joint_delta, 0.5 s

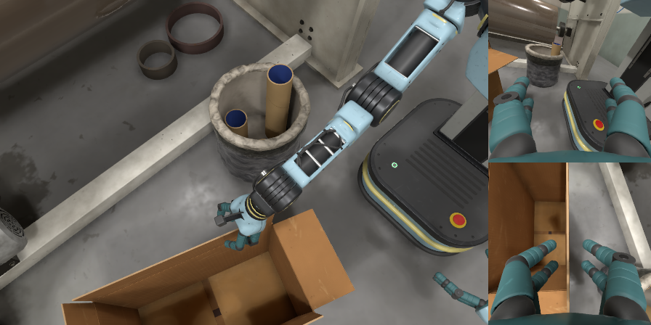R joints 52 -2 -4 50 -12 -77 111, 700 -244 511, 43 -20 -88, -30 -95 7, 37, tips 19 -26 131, 19 26 131, -19 26 131, -19 -26 132. L joints 7 38 -20 78 118 -97 -2, 344 165 469, -31 -94 -16, -93 26 25, 112, tips 19 66 131, 19 -66 131, -19 -66 131, -19 66 131. Torso joints 333. Camera 791 -46 1356, -24 -33 -91, -76 65 -4

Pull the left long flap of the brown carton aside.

R515501502395496590518495t500502500i500498500m500498500r500503499
